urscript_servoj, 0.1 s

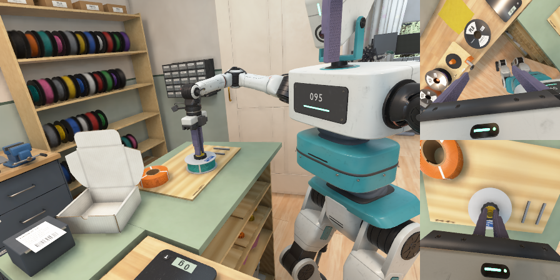R joints 122 74 -120 108 -82 88 80, 410 -394 944, 0 -1 -100, -75 -66 0, 16. L joints -5 144 41 81 -34 115 -151, 327 295 1307, 0 0 -100, 0 -100 0, 128. Torso joints 341. Base. Camera 649 545 1330, -28 -90 -33, -93 34 -12
servoj([2.1235, 1.2838, -2.1007, 1.8832, -1.4347, 1.5320, 1.4005]) # right
rq_move(222) # right
servoj([-0.0932, 2.5177, 0.7077, 1.4183, -0.5893, 2.0112, -2.6426]) # left
rq_move(0) # left
set_torso([0.341])
set_base([0.000, 0.000, 0.0000])

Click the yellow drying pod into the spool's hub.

servoj([2.1290, 1.2837, -2.0923, 1.8791, -1.4249, 1.5451, 1.3960]) # right
rq_move(237) # right
servoj([-0.0921, 2.5167, 0.7078, 1.4183, -0.5895, 2.0124, -2.6429]) # left
set_base([0.000, 0.000, -0.0002])
